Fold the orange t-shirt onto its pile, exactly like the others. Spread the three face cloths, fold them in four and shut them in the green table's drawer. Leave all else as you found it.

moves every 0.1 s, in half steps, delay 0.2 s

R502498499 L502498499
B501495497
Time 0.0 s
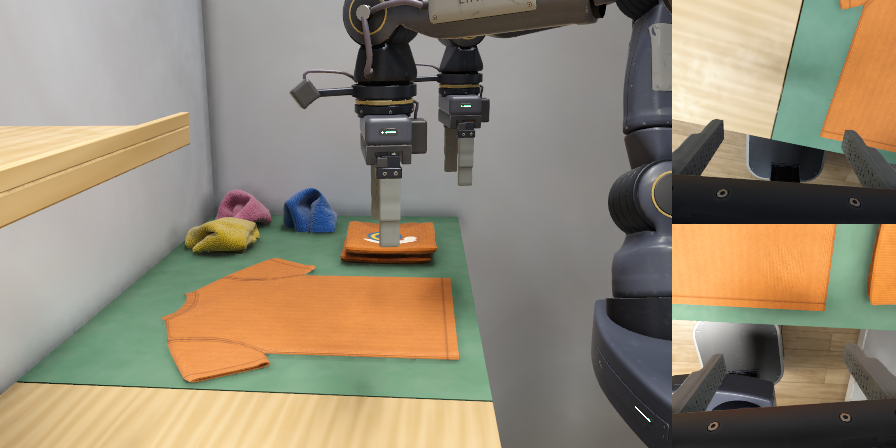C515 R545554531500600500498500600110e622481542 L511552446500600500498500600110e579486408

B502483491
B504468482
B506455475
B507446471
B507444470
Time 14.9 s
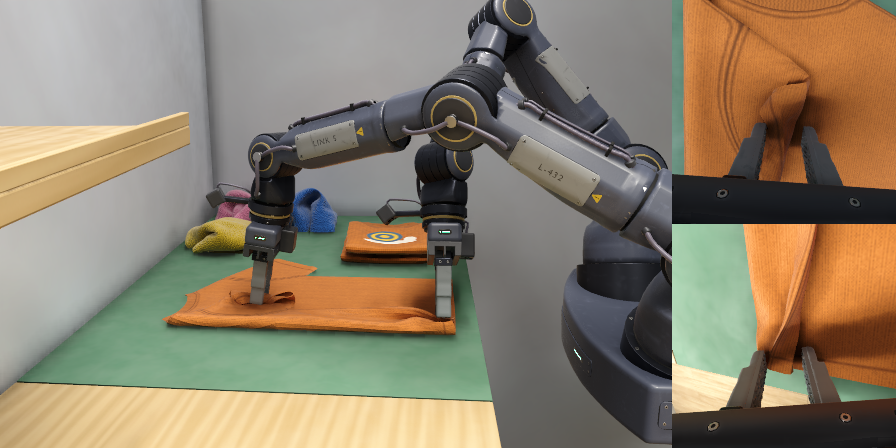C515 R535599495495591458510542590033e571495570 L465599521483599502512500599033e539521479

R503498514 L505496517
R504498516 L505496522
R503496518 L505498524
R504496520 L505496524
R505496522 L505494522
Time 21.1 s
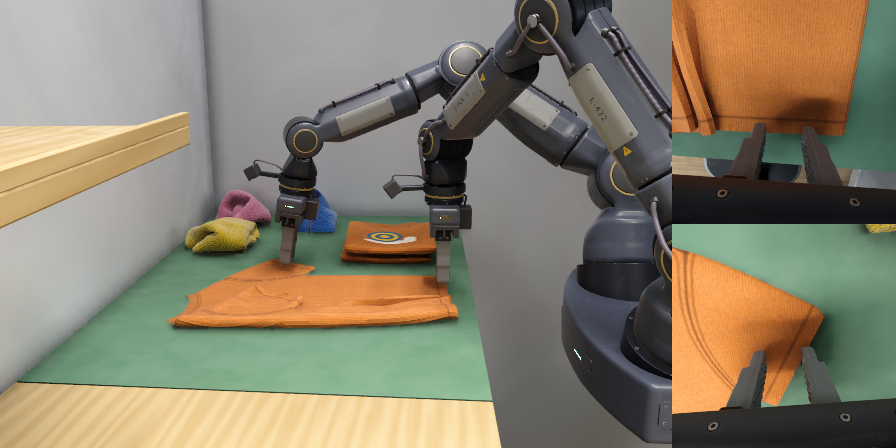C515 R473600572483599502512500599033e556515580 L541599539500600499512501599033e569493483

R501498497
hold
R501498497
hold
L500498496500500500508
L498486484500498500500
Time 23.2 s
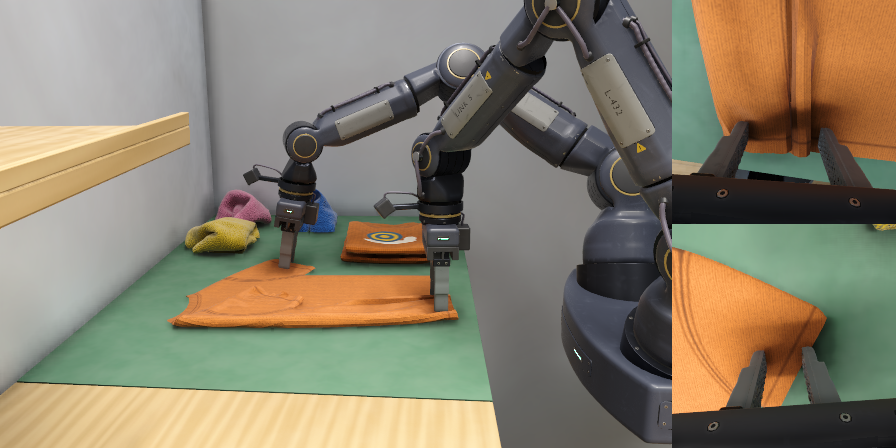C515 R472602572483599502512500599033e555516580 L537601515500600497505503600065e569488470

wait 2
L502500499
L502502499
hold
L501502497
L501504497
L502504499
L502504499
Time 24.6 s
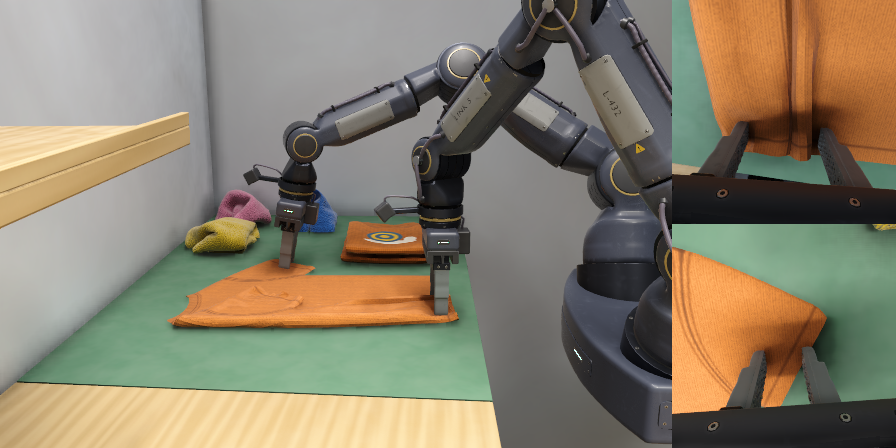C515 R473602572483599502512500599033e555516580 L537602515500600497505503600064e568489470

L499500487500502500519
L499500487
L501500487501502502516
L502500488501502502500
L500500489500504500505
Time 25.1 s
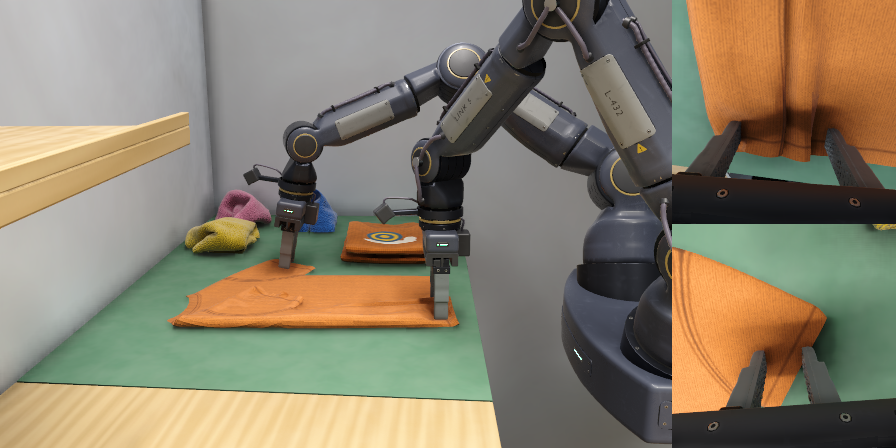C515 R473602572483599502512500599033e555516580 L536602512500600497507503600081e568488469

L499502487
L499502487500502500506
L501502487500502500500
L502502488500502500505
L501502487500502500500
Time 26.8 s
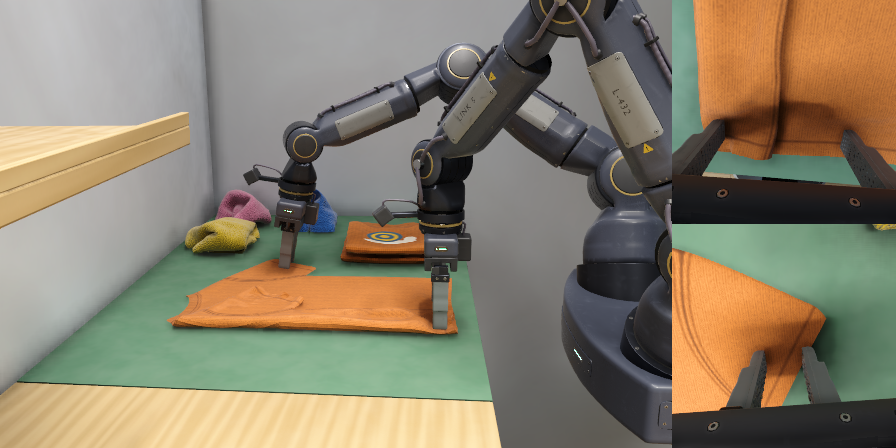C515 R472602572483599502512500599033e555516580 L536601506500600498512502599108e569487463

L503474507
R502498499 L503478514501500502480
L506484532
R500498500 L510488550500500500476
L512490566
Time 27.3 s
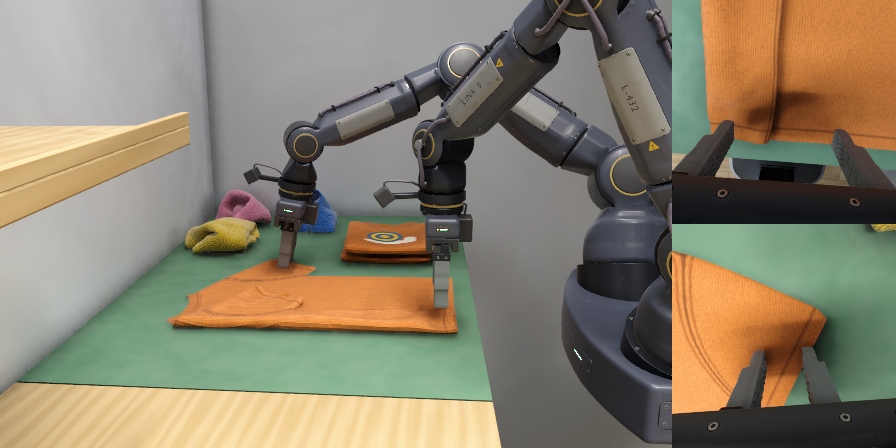C515 R472601571482598502512500599033e555516580 L536595509500600500512501599088e572485461

L511492575500500500477
R501500497 L510494573
R499500498 L510496567502500499490
R499498498 L511498558
L510504552500500500494
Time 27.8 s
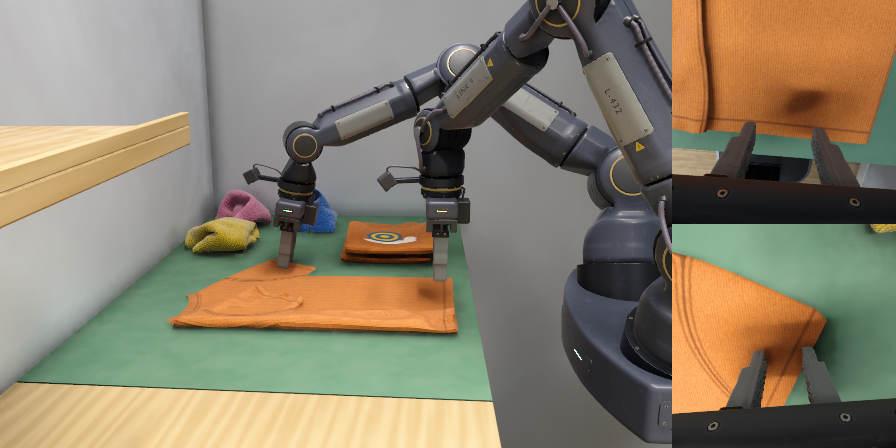C515 R472602572482598502512500599033e555516580 L539593527500600499512501599045e571488472

R501498497 L510510546
R499498498 L508514542501500502497
L506516536
L505518528
R501498497 L502522516
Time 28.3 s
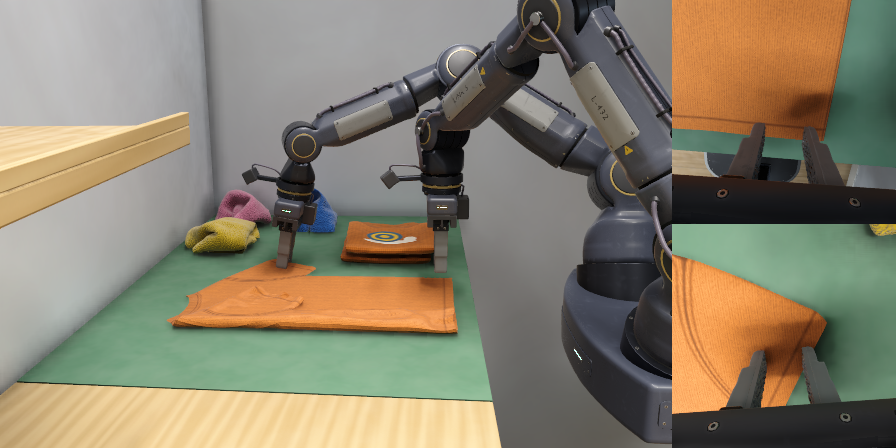C515 R471602572482598502512500599033e555516580 L541595541500600499512501599034e570492482

L502524506
L502522499
R501500497 L502520499
L501512497
hold
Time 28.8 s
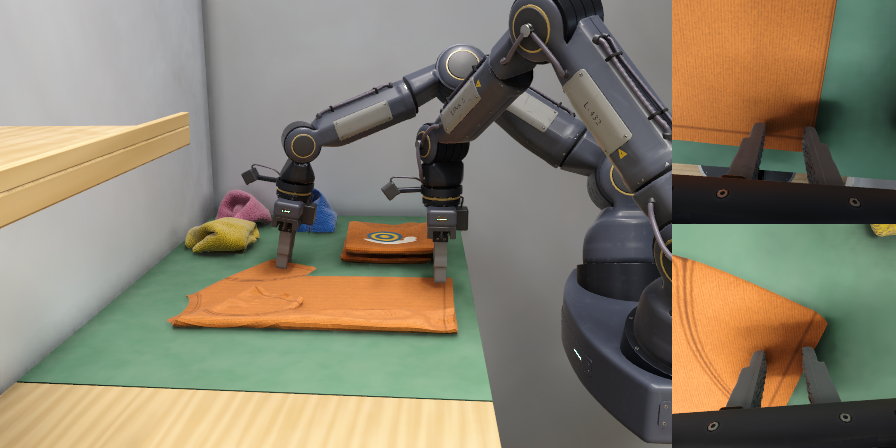C515 R471602571482598502512500599033e555517580 L541601544500600499512501599034e569495487

hold
L502498499
hold
hold
R502496499
R501496497
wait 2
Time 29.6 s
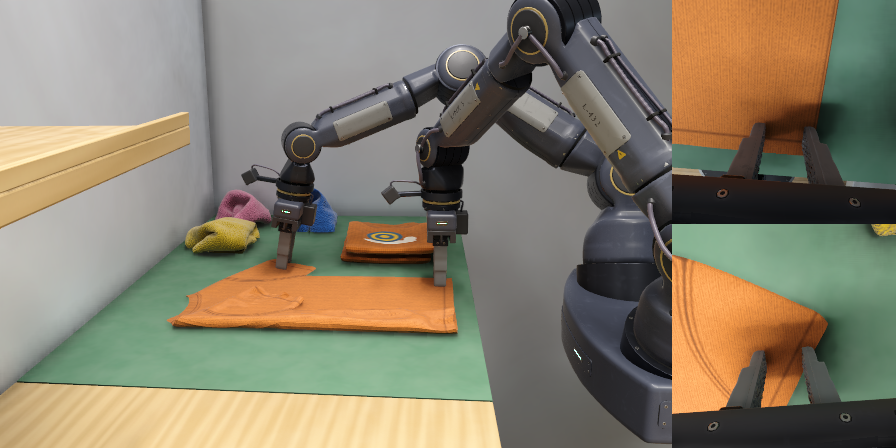C515 R471602571482598502512500599033e555517580 L541602544500600499512501599034e568496488

hold
R502500499 L501500497
R502502499 L501502497
R502504499 L501504497
R499506498 L502506499
R499506498 L502506499
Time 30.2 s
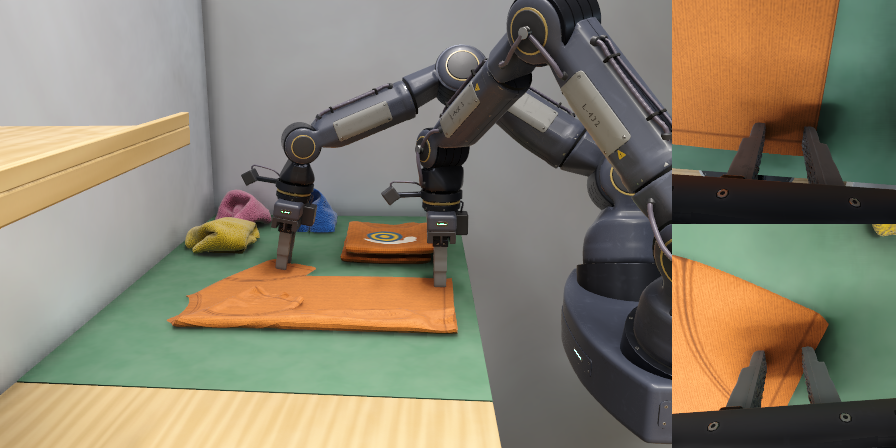C515 R471602571482598502512500599033e555517580 L541603544500600499512501599034e568496488

L501506497
R501506497500500500496 L501506497500500500495
R500506496 L500506496
R500506494500498500490 L501506493500500500490
R501506493500498500490 L501504493
R501506493500500500490 L501504491499500498490
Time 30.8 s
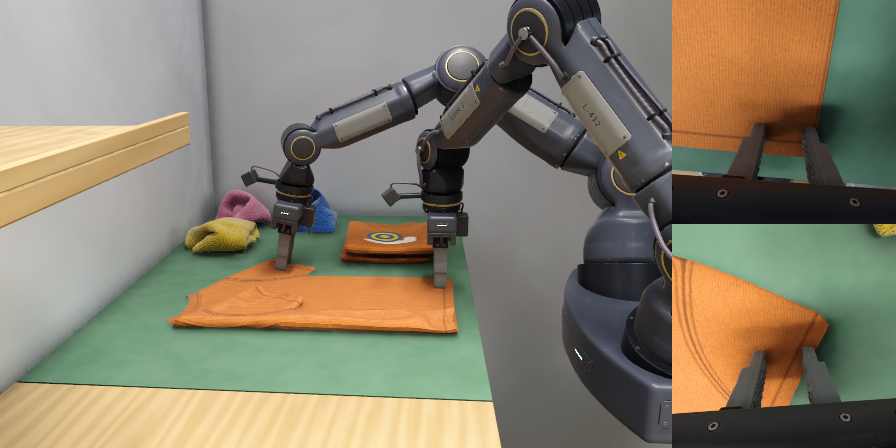C515 R471602571482598502513500599033e554517580 L541603544499600500512500599034e568496488

R501506493500500500496 L501504493499500498495
R501504491500500500490 L501504491500500500490
R501506493 L501504493
R502506495499500498497 L501504493500500500496
R503506492 L501504491
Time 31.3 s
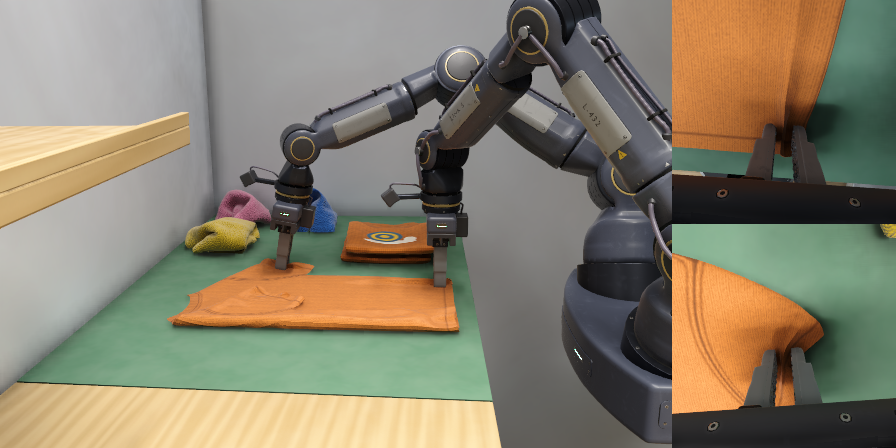C515 R470602570482598503512500599014e554517579 L541603543500600500512500599014e568496487

R503506492500500500497 L501504491500500500497
R503506492
R501506493500500500495 L501506493500500500495
R501506493 L501504491
hold
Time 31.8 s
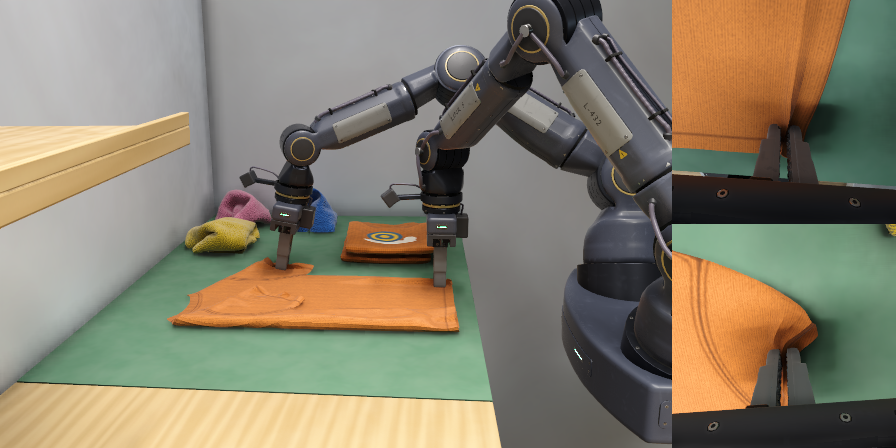C515 R471602569482598503512500599004e554517578 L541603542500600500512500599005e568495487

R502506495 L502506495
hold
hold
L502504495
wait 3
R501492493 L502498495
R501478487499500498500 L502492495
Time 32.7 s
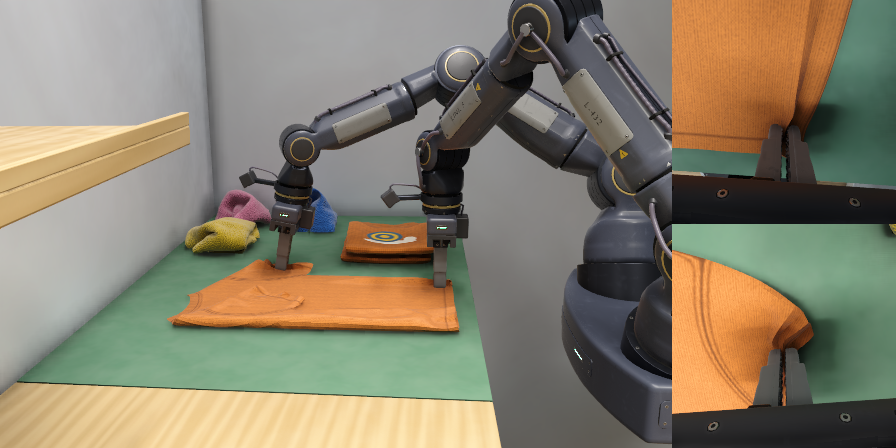C515 R470602568482598503512500599003e554517578 L541603541500600500512500599004e568495486

R500464485 L502484495
R501456482 L502478495500502500500
R501454480 L502478495
R500458478499500498500 L500482496
R499466477 L500486494
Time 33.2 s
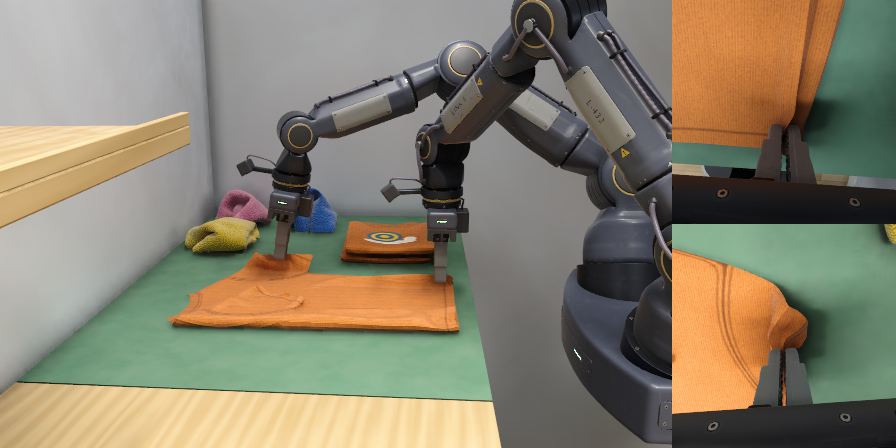C515 R470595565483598502512500599003e554515576 L541600540500600500512500599004e569494484

R498470475 L500488494
R499472470 L501490491502500499500
R500474468 L502490488504500498500
R498476464 L501492487506500500500
R497476460 L499492487508500499500
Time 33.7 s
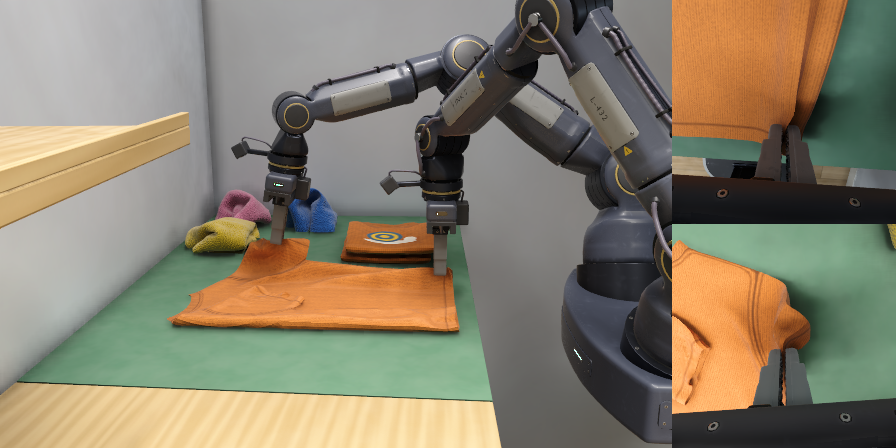C515 R470587559484599502512500599003e555512573 L540596539500600501512499599004e569492482

R498480458 L499494487510500498500
R498482458 L501494487510500498500
R498486458 L501494487511500500500
R497490460 L501496487508500499500
R497496460 L499498487510500498500
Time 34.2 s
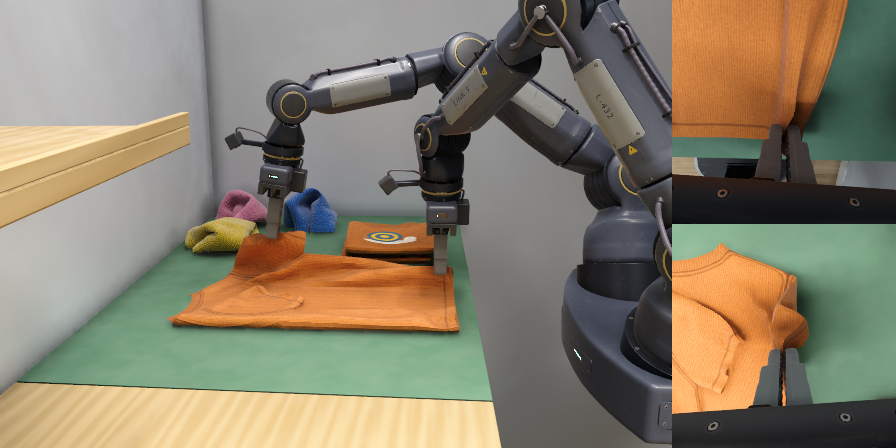C515 R469581548484599502512500599003e554512567 L540595535502600509512491599004e569490475

R498500462 L499500487510500498500
R497506460 L500500485513500499500
R497510460 L500502485513500499500
R498516462 L500502485513500499500
R498520462 L499504487513500499500
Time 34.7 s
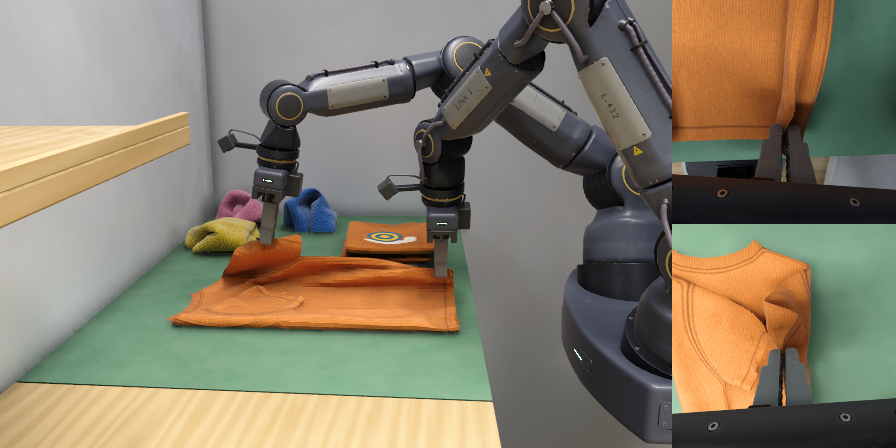C515 R467582538484599502512500599003e551513560 L540595532503598519512481597004e568488468

R499520466 L499504487513500499500
R499522466 L500504489513500499500
R498526468 L500506489514500498500
R498532473 L501508491514500497500
R498536475 L501512493514500497500
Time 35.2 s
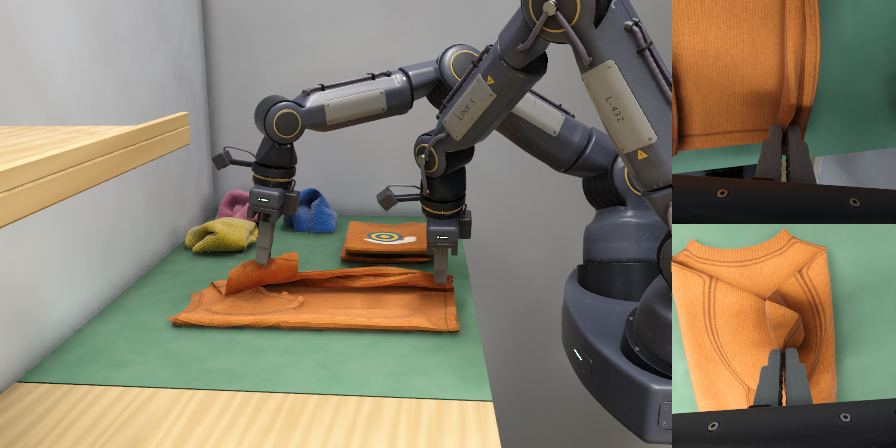C515 R466588528484599502512500599003e549516555 L539596529503595530512470595004e566488460

R500538474 L501514493513500499500
R500532478 L501512493511500500500
R501526487 L500506496508500499500
R501514493 L501504497
hold
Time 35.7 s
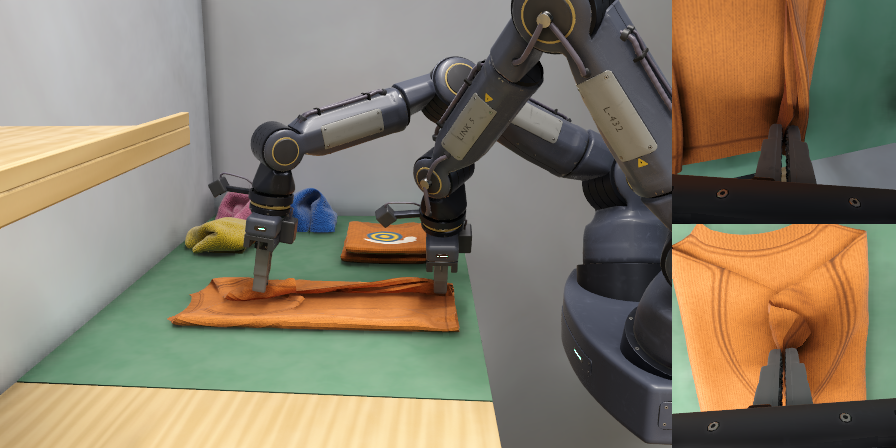C515 R465597522484599502512500599003e546521550 L539599527505591540511459591004e561491453

hold
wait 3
R501498502
R502498504
hold
hold
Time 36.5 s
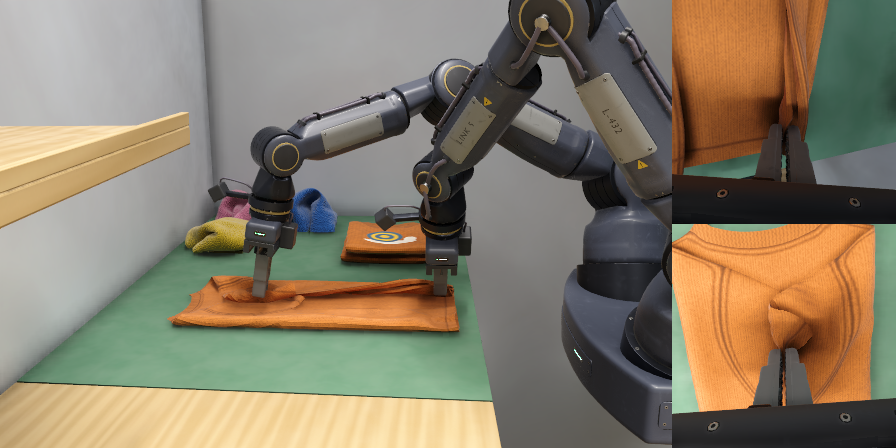C515 R465598522484599502512500599003e546522550 L539600527506591541511458590004e560491452

hold
R502500495
R501500491501498502500 L503500501
R499498487
R499498487 L503498501503500501500
R499500487 L503498501
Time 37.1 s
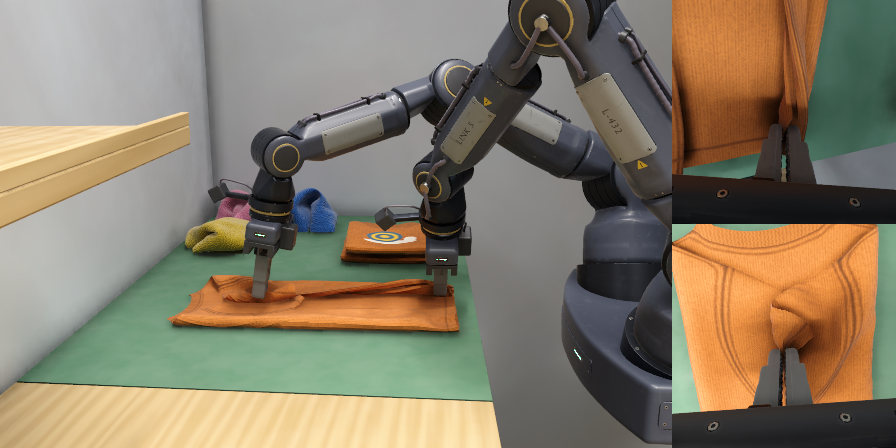C515 R465598521483599502511500599003e546522549 L539600527505591541511458590004e560491453

R501498491
R502498495
hold
R502498499
hold
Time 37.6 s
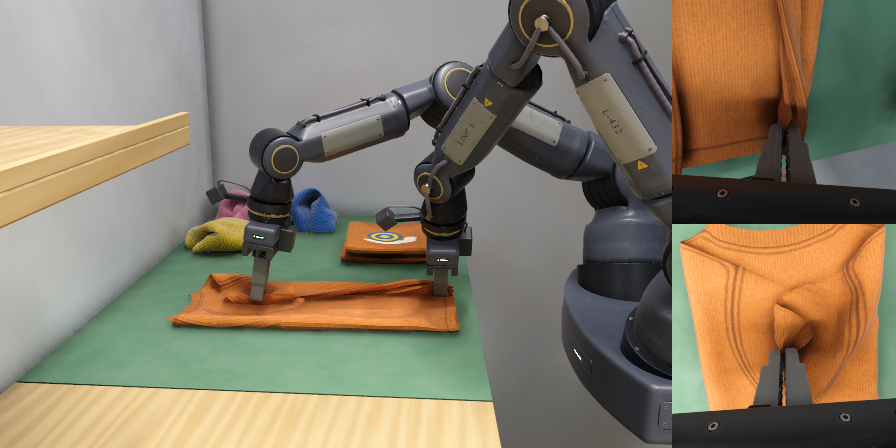C515 R465599518483599502511500599003e545523548 L539600527505591542511458590004e560491452

R502498499501500502510 L503498501500500500510
R502498499501500502505 L502498499500500500504
R501498497500500500510 L501498497500500500509
R500498496 L500498496
R500498494500502500509 L500496496500498500513
R501498493 L501496493
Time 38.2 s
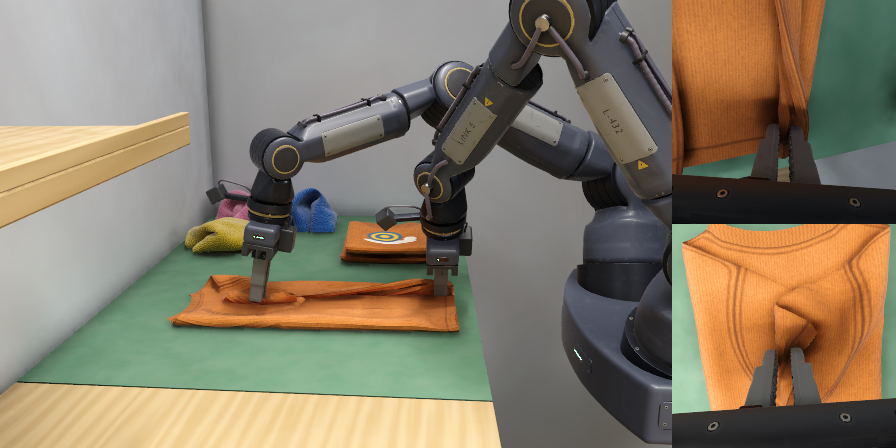C515 R465598518483598502511500599010e545523547 L539600527505591542511458590006e560491452

R501498493500500500509 L501496493500500500518
R501498493 L501496493
R501498491500500500504 L501496493498500501503
R500498489 L501496491
R499498487 L500496489
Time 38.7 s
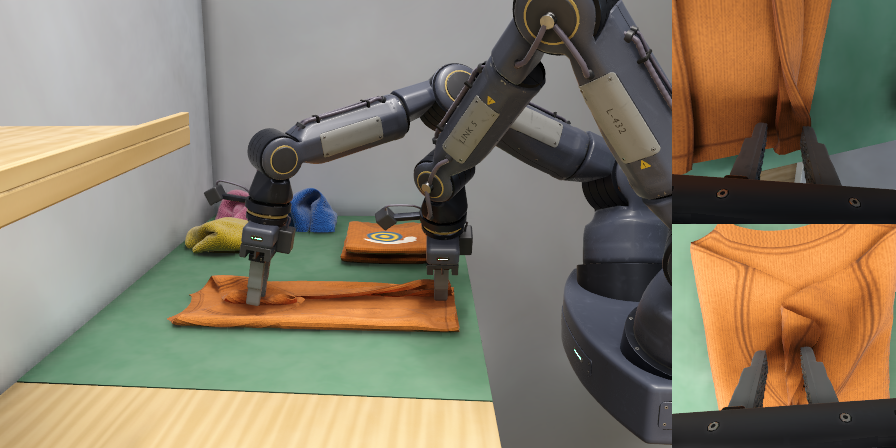C515 R465598516483598502512500599035e545524546 L539599525505591542510458590034e561491450

R500498485 L499496487
R501498480 L501498487
R500498478 L500498485
R499498477 L500496483
R499496477 L499496481
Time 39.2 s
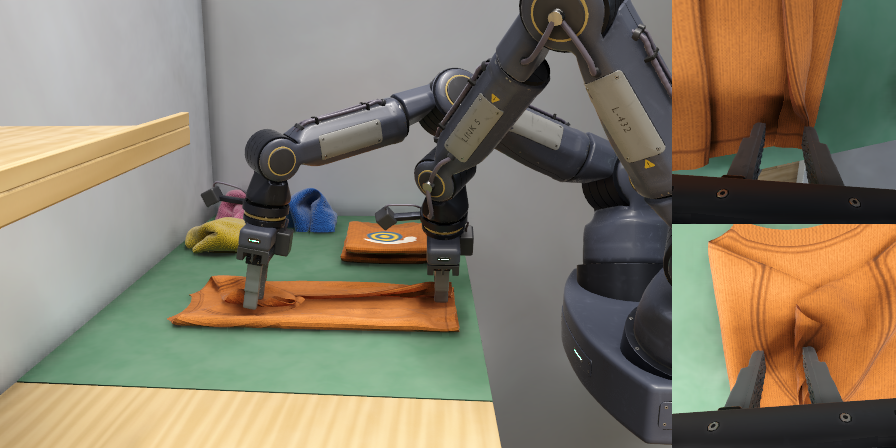C515 R464598512483598502512500599035e544525543 L538598522505591541510458590034e562490448

R500496478 L499496477
R500490485 L498492475
R502484488 L499484470
R504470490 L498470464496500502500
R507454491 L498456458494500500500
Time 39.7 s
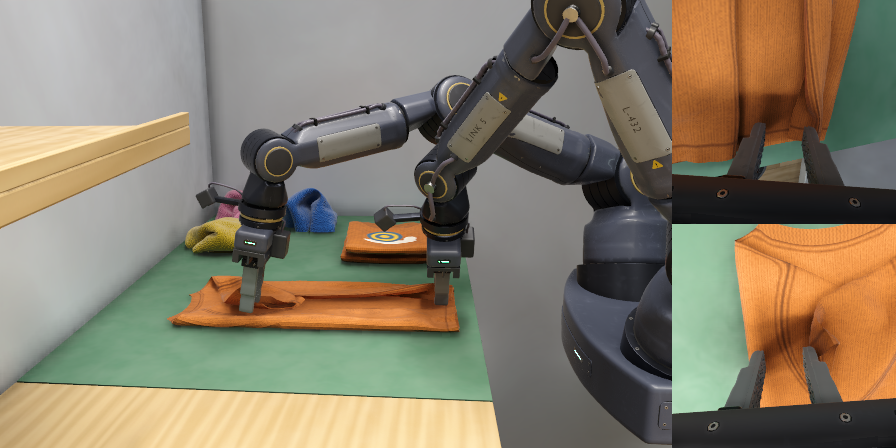C515 R463597506483598502512500599035e544528538 L538597516505591541510458590034e564489444

R508444493 L497446456492500501500
R509442494 L495444457492500501500
R507450495 L496452463492500501500
R507460497 L497462471494500500500
R506480500 L500480485496500500500
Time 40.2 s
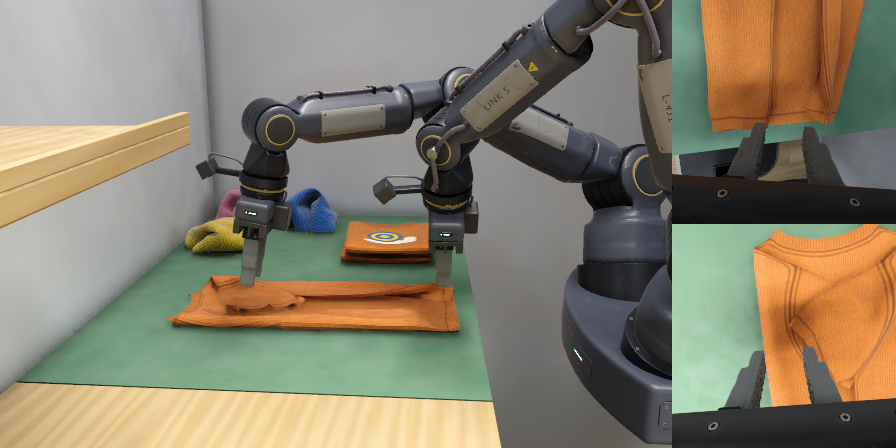C515 R465585504483598502512500599035e546525536 L536585504504593536511463592034e575484436

R503492501
hold
hold
hold
L503498501
L503498503
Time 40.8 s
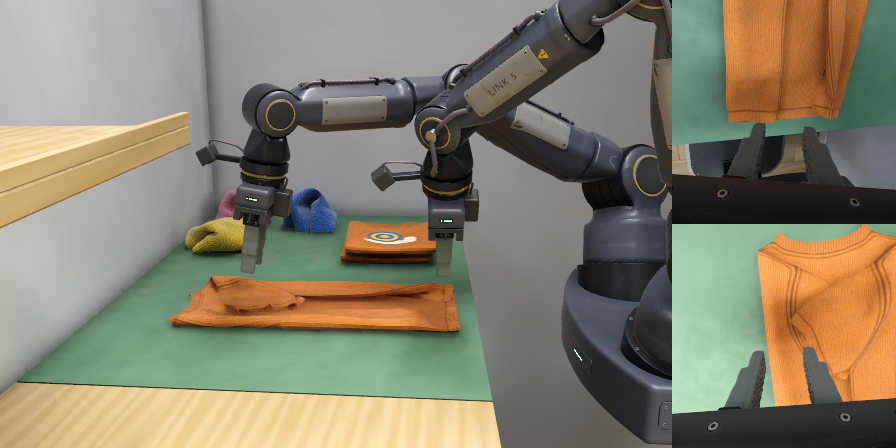C515 R465581504483598502512500599035e546524535 L536581501504594534511466593034e579483434

hold
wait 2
R503496514498492501500 L501500508498500501500
R506496526497482499500e501488539 L502504516496500502497
R507496538497476497500 L503506524496500502500
R508498540497472497500 L504506526496500502500
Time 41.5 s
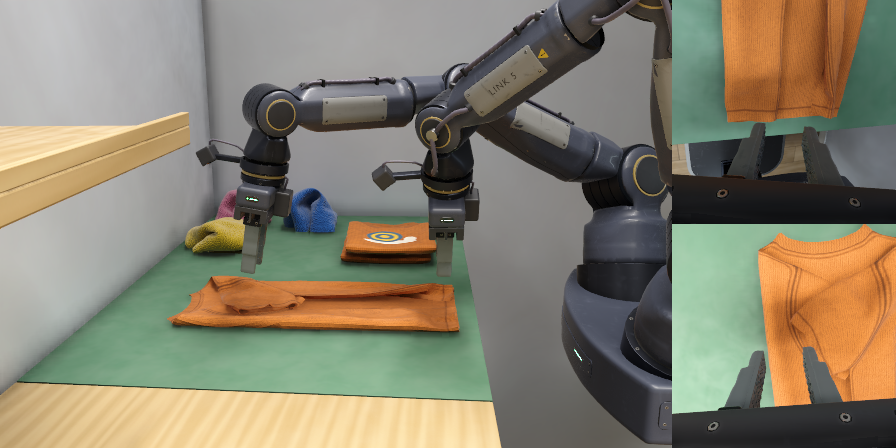C515 R465581504483598502510500600035e547523536 L536581502504594534511466594034e579483434

R507496545495470498500 L505506528496500500500
R508494546495468498500 L505508528494502500497
R510496550497466497500 L503508529494502500500
R509496548497464497500 L504508531494500502500
R508496546497464497500 L506510530494500502500
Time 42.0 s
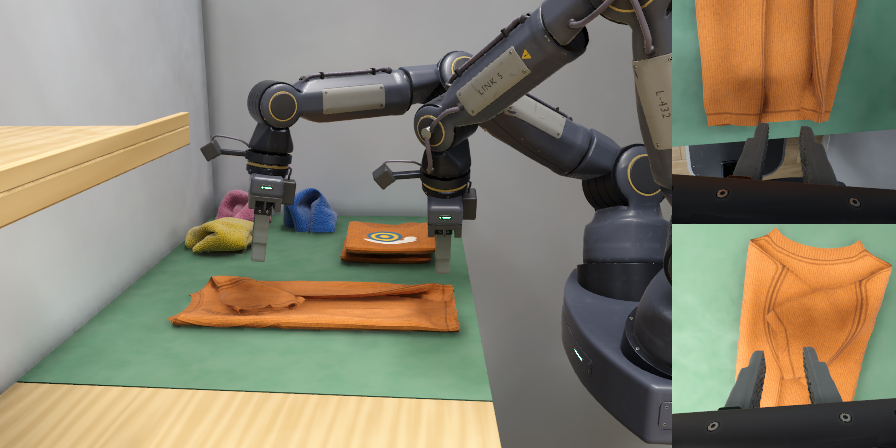C515 R466580515485599494484504599035e547519550 L537583509503596529511471595028e575484440

R507498545497464497500 L505510528494500500500
R507498538497466499500 L503510524494500500500
R505498535498466501500 L503510523494500502497
R506498532499464503500 L505510522496500502500
R506500530501464502500 L505510522494500500500
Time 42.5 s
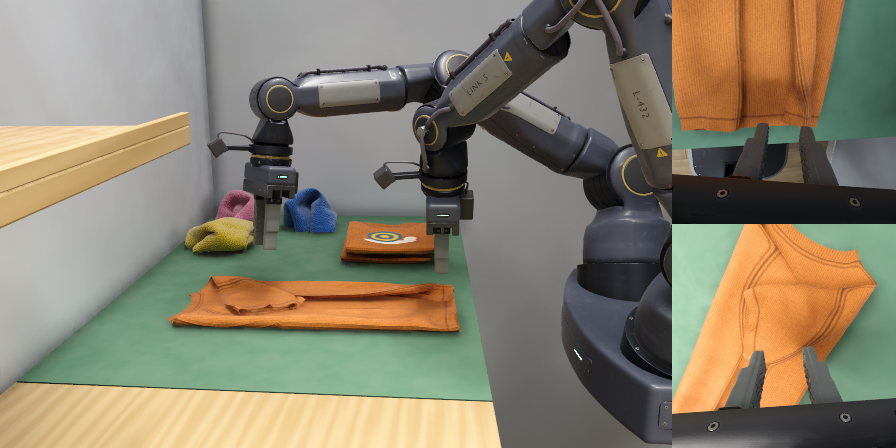C515 R468580527491599487453507588035e548519560 L537586517503597524512476596028e571485448

R506502530501462502500 L503512523494500500500
R505502528498462501500 L503512523494500502500
R507502527499464503500 L504512520494500502500
R506502526501464502500 L503512518494500502500
R505500522502464504500 L502514514496500500500
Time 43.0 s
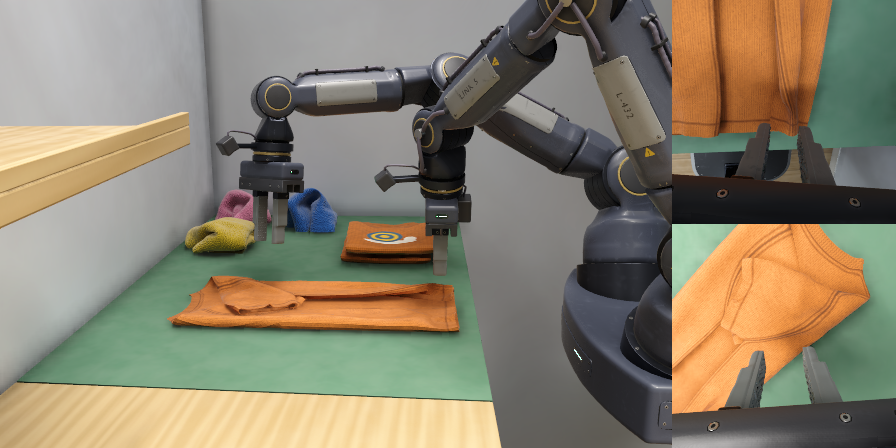C515 R469580536494598483426507567035e548520566 L538589523502598518512482598025e568486456

R504502520502466504500 L501514513496500500500
R506500519502470504500 L501514508
R504500516501472502500 L504516505
R503500514502474504500 L503518503
R503502512500476504500 L503518501
